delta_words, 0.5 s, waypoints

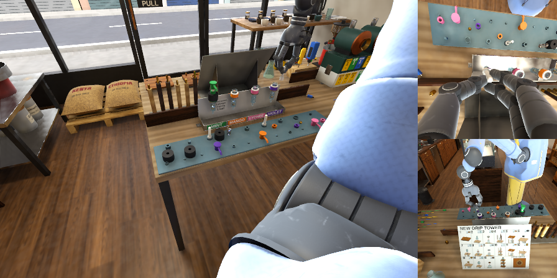R 350 336 881, -10 99 -9, -94 -12 -33, 0, tips 0 -10 175, 15 13 178, -15 4 175. Base. Camera 1373, 0 66 75, 100 0 0

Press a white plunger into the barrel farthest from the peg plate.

R left 21 down 9 away 16 tipaway 0t500510495i500487495m500497499
